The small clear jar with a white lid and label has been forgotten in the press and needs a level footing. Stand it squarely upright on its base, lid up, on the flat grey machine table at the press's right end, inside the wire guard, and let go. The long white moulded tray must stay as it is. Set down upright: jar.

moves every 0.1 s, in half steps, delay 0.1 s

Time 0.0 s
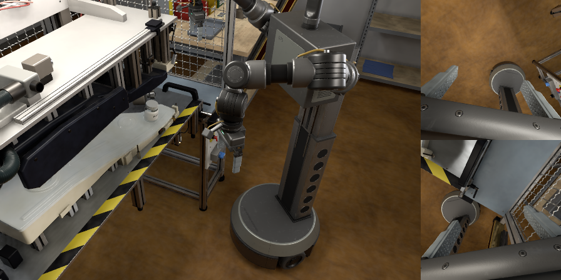C540 R486693695500600500464500593110e503600638 L518694461500600500464500593110e579614464

hold
R500502500 L500502500
R500508500e500508500 L500508500e500508500
R500516500e500518500 L500516500e500518500
R500526500e500528500 L500526500e500528500
R500534500e500534500 L500534500e500534500
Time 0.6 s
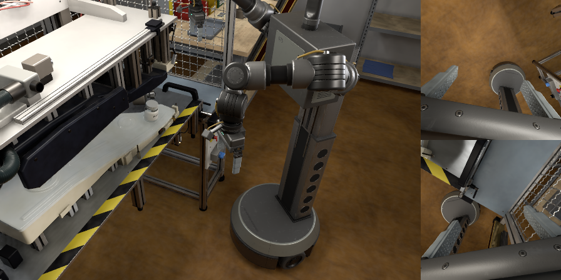C540 R486694695500600500464500593110e503601638 L518695461500600500464500593110e579616464

R500544500e499542502 L500544500e500542500
R500552500e498548501 L502552501e501548498
R500556500e496552501 L502556501e501552498
R500552500e496552501 L500552500e501550498
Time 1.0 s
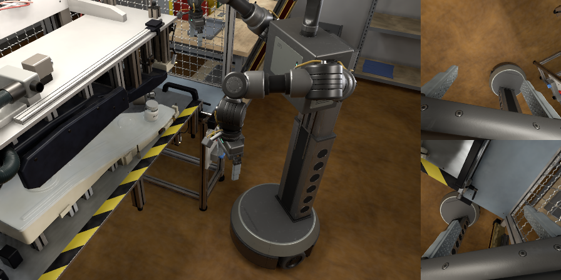C540 R486701695500600500464500593110e503609639 L518702461500600500464500593110e579623463

R502550501e498550501 L500550500e501550498
R502548501e500548500 L500548500e500548500
R502548501e500548500 L500548500e500548500
R500546500e500548500 L500546500e500548500
